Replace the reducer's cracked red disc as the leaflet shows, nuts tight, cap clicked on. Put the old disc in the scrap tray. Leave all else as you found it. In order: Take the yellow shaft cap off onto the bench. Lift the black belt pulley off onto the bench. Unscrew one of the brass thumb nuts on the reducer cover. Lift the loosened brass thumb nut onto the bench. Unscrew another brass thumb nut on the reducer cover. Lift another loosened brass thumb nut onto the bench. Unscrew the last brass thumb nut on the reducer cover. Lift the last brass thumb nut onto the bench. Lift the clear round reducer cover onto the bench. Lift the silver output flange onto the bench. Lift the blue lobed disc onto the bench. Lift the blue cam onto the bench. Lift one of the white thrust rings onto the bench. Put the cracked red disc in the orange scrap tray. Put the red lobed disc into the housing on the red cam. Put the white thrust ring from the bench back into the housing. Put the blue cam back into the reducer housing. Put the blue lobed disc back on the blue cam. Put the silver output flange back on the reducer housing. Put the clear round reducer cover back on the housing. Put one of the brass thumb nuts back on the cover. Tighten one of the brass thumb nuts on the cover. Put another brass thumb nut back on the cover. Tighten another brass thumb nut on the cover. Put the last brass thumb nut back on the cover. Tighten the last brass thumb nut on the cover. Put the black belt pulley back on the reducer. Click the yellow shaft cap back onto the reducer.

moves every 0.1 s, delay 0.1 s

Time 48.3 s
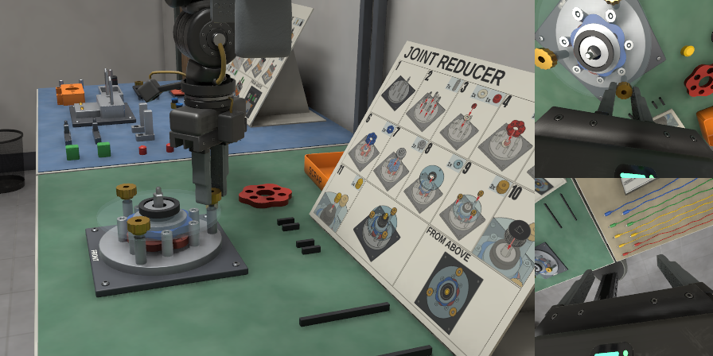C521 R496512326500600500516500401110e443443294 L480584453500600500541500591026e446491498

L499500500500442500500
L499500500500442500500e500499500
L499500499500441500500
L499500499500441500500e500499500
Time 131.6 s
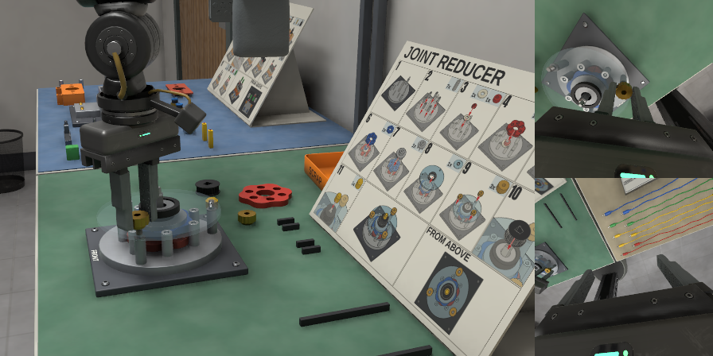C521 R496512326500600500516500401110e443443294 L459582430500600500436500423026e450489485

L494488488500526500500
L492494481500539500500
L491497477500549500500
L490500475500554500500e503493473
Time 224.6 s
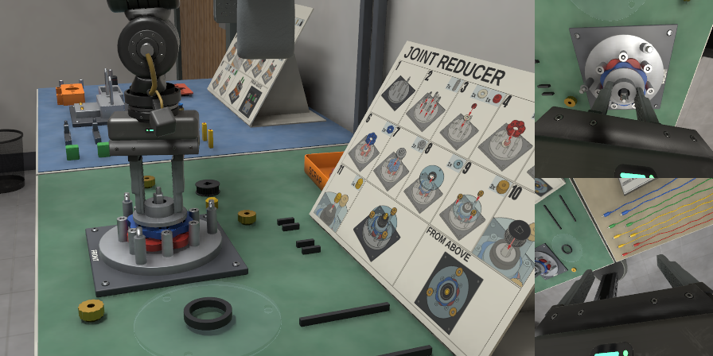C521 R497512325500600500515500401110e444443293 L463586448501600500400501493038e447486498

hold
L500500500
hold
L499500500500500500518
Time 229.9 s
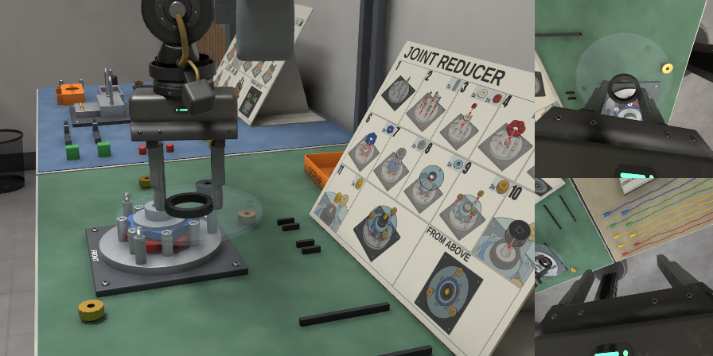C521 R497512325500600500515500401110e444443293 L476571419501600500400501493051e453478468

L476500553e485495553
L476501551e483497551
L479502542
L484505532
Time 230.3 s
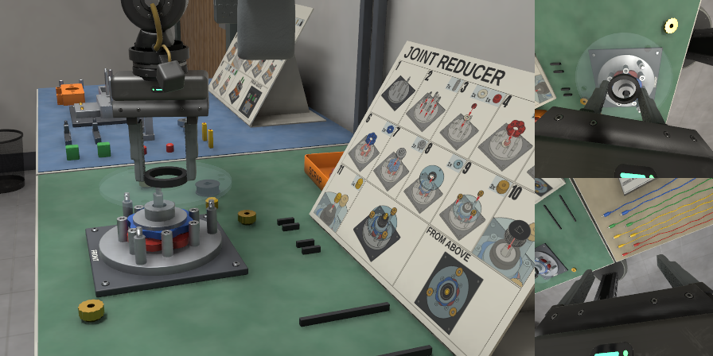C521 R497512325500600500515500401110e444443293 L466571441500600500400500493051e447476490

L491514519
L497521508
L500520501
L500513499
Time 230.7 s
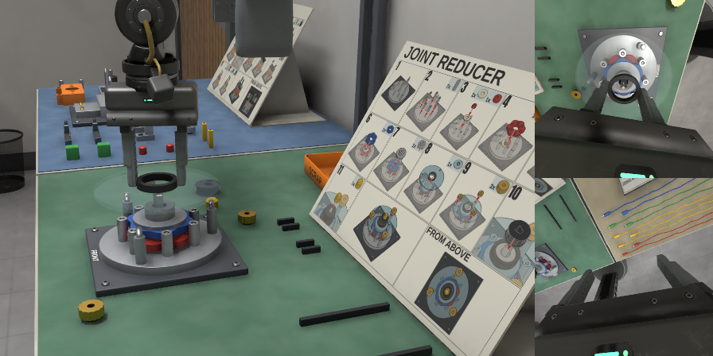C521 R497512325500600500515500401110e444443293 L463577448500600500400500493051e444480499

L499506500
hold
hold
hold
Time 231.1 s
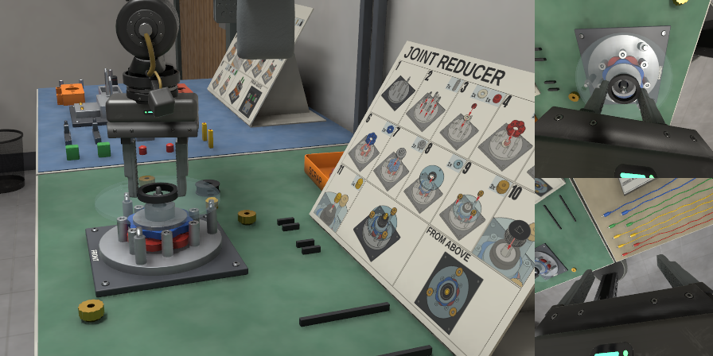C521 R497512325500600500515500401110e444443293 L463580448500600500400500493051e445482499

L501502500
L501505500
L501506500
L500505500
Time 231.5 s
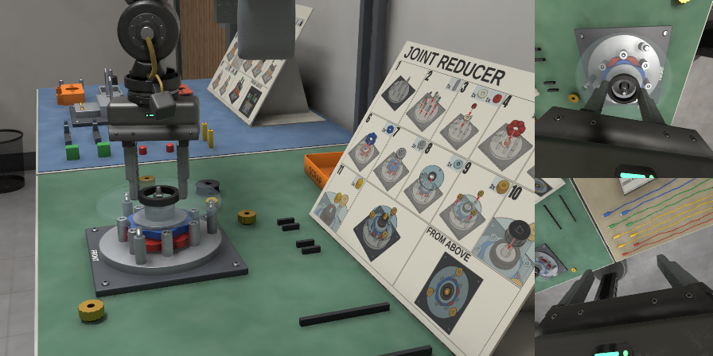C521 R497512325500600500515500401110e444443293 L463581448500600500400500493051e446483499

hold
hold
hold
L498501500
L498500501
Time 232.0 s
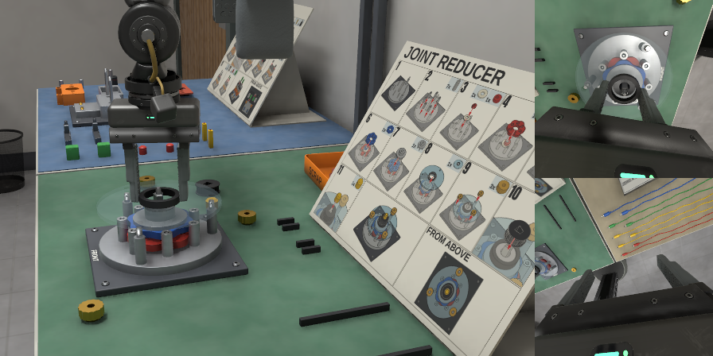C521 R497512325500600500515500401110e444443293 L463582448500600500400500493051e446484499

L499500500
L502499499
L501499498
L499499499
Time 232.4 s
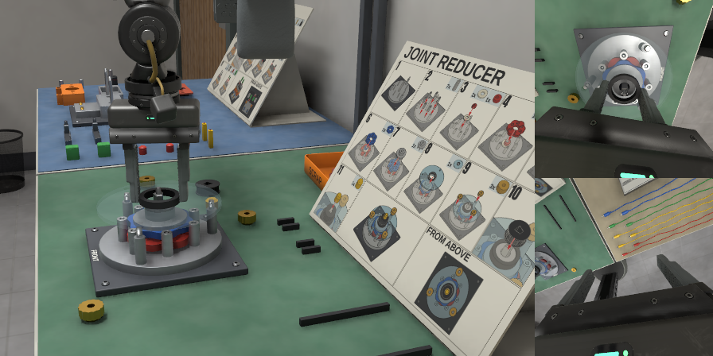C521 R497512325500600500515500401110e444443293 L463582448500600500400500493051e446484499

L499499501
L500500502
hold
L499502500
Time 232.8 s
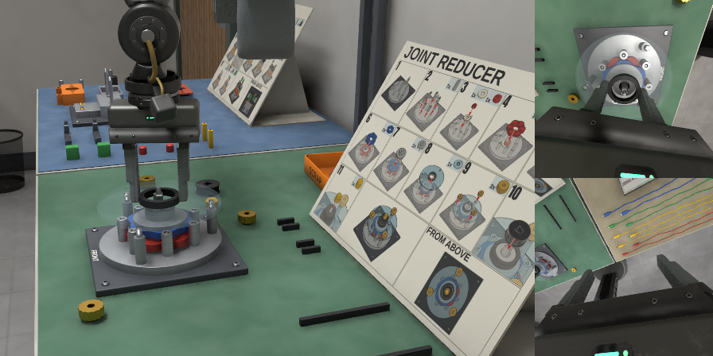C521 R497512325500600500515500401110e444443293 L463582448500600500400500493051e446484499

hold
hold
hold
hold
L500502499
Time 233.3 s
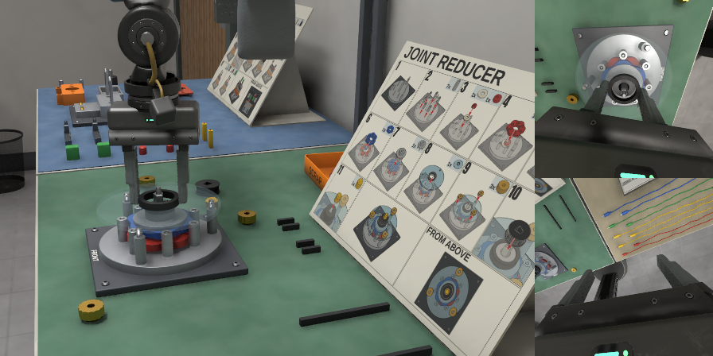C521 R497512325500600500515500401110e444443293 L463583448500600500400500493051e446484499

L500505499500499500500
L500506500500500500500
L500505500500502500500
L499503500500501500500
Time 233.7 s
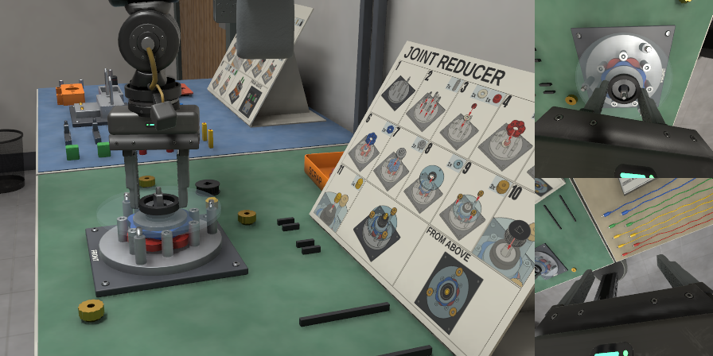C521 R497512325500600500515500401110e444443293 L463584448500600500400500493051e446486499

L499502500500499500500e500498499
L500501500500498500500
hold
hold
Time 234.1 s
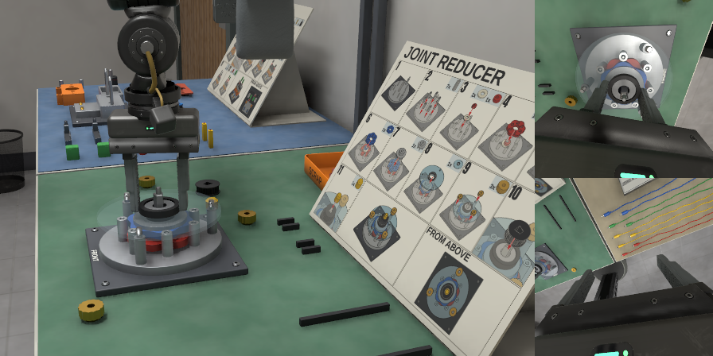C521 R497512325500600500515500401110e444443293 L463585448500600500400500493051e447486498

L500501500499500500518
hold
hold
hold
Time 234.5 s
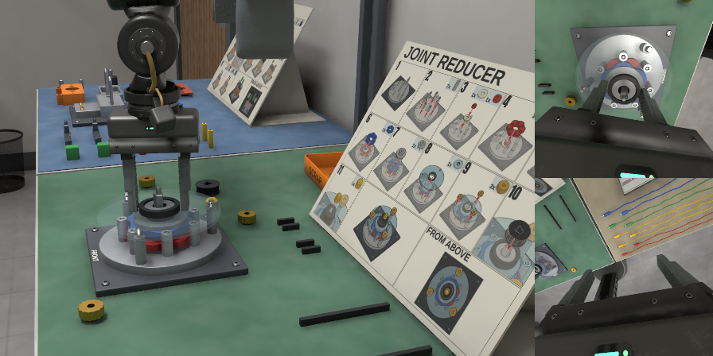C521 R497512325500600500515500401110e444443293 L463585448500600500400500493063e447486498

hold
hold
L499498500
L499491500
L500483500
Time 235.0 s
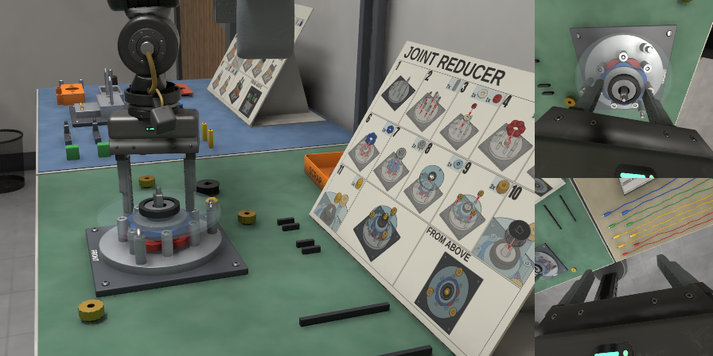C521 R497512325500600500515500401110e444443293 L463585448500600500400500493069e446486499

L501475501500499500500
L502472502500497500471
L507478506500494500500
L513488512501490501500
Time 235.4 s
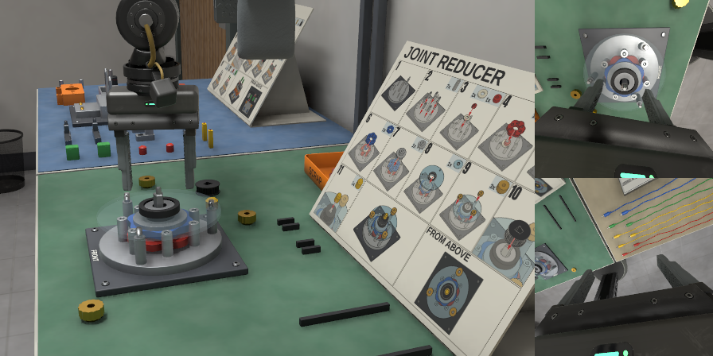C521 R497512325500600500515500401110e444443293 L463576448501600499400501491069e444480500

L520496518500484501500
L524499523500480500500
L526501526500477500500e496502509
L527500526500477500500
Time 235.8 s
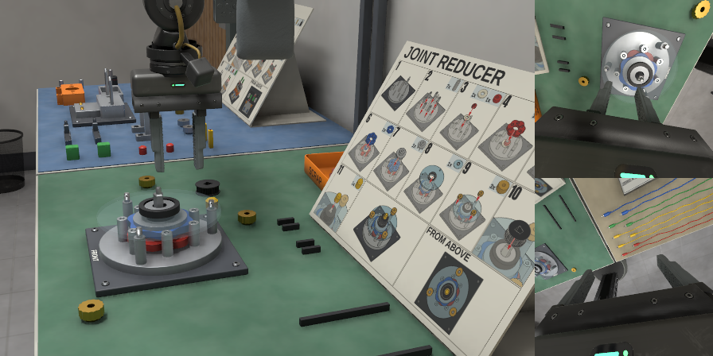C521 R497512325500600500515500401110e444443293 L471573455500600500405500470040e442479503

L528499525500477500500
L528501525500477500500
L527504524501478499500
L525508523501479499500
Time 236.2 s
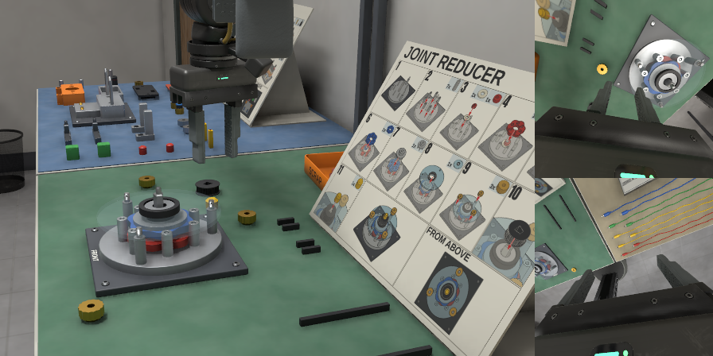C521 R497512325500600500515500401110e444443293 L482573465499600499420499441040e441481505

L519519517500484499500
L513530512500489500500
L507538507500494500500
L503539503e506523497
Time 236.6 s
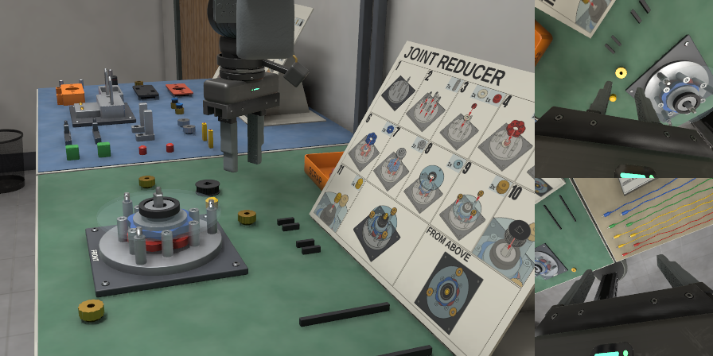C521 R497512325500600500515500401110e444443293 L490580473500600500436499423040e444488505

L500532501
L500521499
L500510499
hold
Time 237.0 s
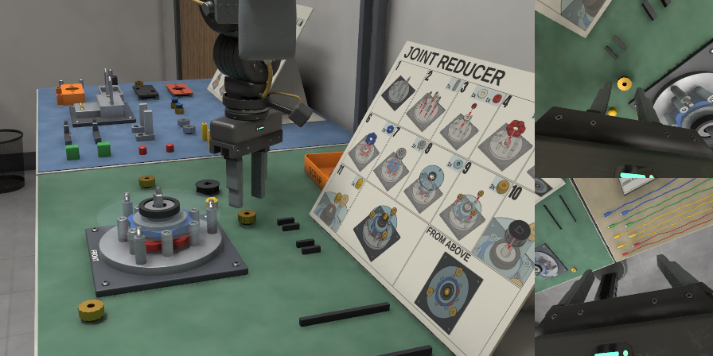C521 R497512325500600500515500401110e444443293 L491594474500600500438499422040e446496504

hold
hold
L499506499
L499512499
L499515499
